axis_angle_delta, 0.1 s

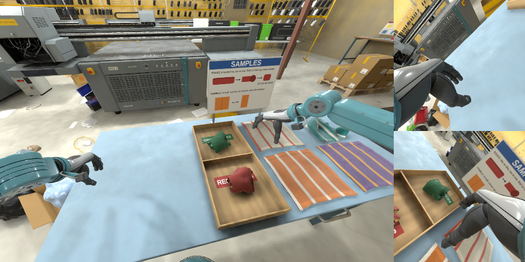R 568 -299 992, 0 1 -100, 86 52 1, 96, tips 15 -9 124, 21 103 125, 4 103 125. L 399 372 939, 0 0 -100, -98 -22 0, 45, tips 15 -17 124, 21 -76 125, 4 -77 125. Base. Head 0 42. Camera 147 0 1384, 74 0 -67, 0 -100 0

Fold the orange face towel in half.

right position: 0.0 0.0 0.0; rotation: 0.82 -0.56 0.07 0.1; thumb: 0.0 0.0 0.0; index: 0.0 0.1 0.0; middle: 0.0 0.0 0.0
left position: 0.0 0.0 0.0; gripper: 4.5; thumb: 0.0 0.0 0.0; index: 0.0 0.0 0.0; middle: 0.0 0.0 0.0
base: -1.7 -4.7 0.7
head: 0.1 -0.1
